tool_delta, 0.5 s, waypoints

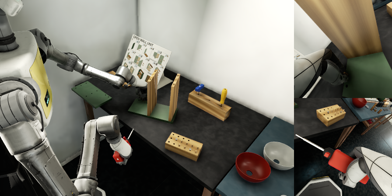R -132 909 707, -36 92 16, 87 39 -30, 0, tips 17 40 129, 23 58 132, 5 49 131, -11 58 130. L -22 943 1221, 8 100 1, -98 8 -16, 4, tips 16 -36 135, 17 -64 135, 7 -47 74, -11 -45 66. Base. Camera 1736, 0 61 79, 100 0 0

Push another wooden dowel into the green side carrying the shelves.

R500500499500500500500t495520493i499487495m501499499r500499500 L500501485499500500502t499501500i500499500m500500504r500501505 B500500500
